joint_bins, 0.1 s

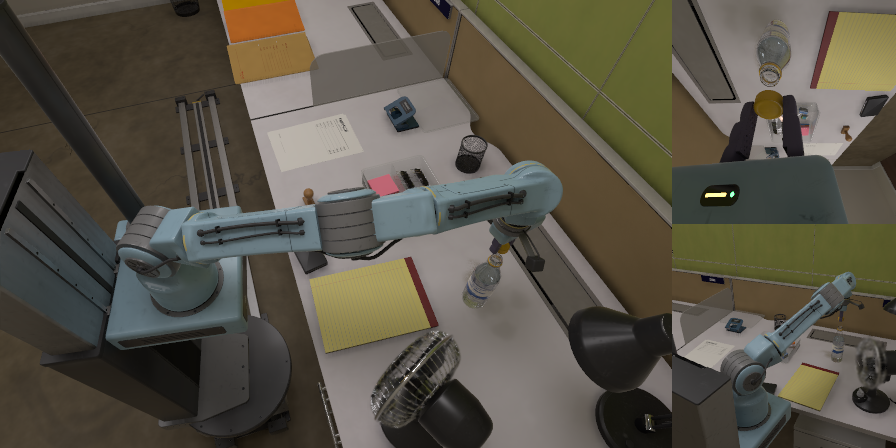R joints 22 65 48 49 -70 94 -126, 744 -71 269, 1 1 -100, -94 -34 -1, 30. Torso joints 589. Base. Camera 362 -474 1000, 6 58 -81, 99 -14 -3

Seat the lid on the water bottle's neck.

128 128 128 128 128 128 128 0 128 128 128 128
